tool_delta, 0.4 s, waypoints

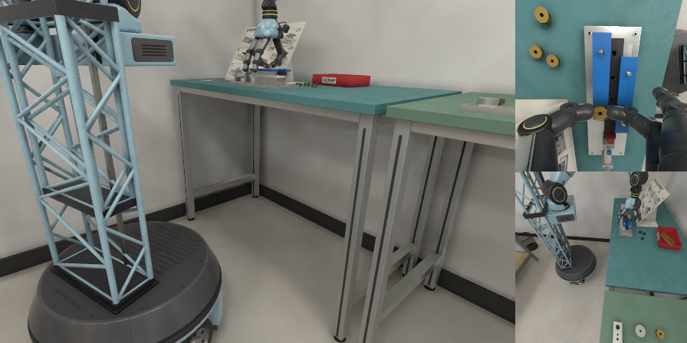R 47 24 1297, 0 100 0, -79 0 -61, 18, tips 0 -23 158, 30 95 176, 0 18 159, -30 95 176. Base. Camera 951, 0 35 94, 100 -1 0

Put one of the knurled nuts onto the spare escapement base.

R501500500500500500505t500496500i500501500m500503500r500500500 B500500500
